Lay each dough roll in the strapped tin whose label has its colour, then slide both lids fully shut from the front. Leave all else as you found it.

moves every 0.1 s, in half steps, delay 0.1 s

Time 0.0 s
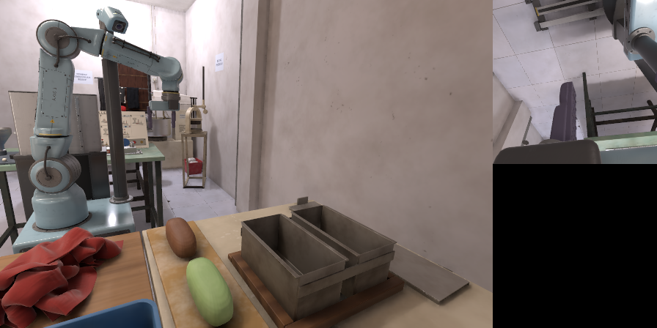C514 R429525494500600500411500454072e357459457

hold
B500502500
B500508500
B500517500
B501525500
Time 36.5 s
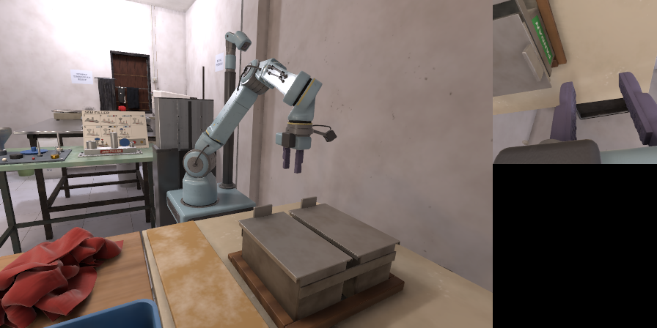C514 R531541413501600499455502589040e508476487

R470480562
R484490533
hold
R500502500
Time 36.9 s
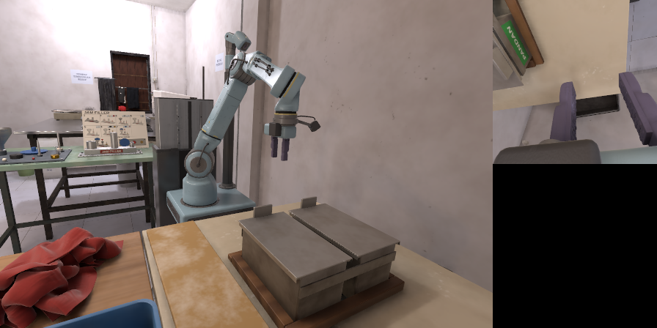C514 R526537424501600499455501589040e497468499

hold
hold
hold
hold
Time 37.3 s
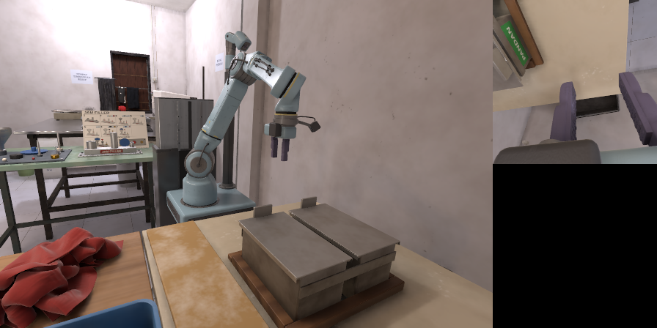C514 R526537424501600499455501589040e497468499

hold
hold
hold
hold
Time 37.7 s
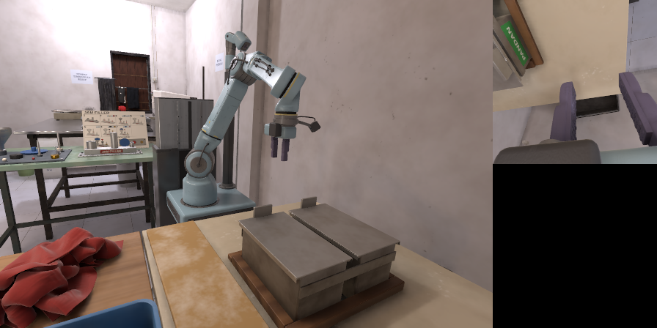C514 R526537424501600499455501589040e497468499

done
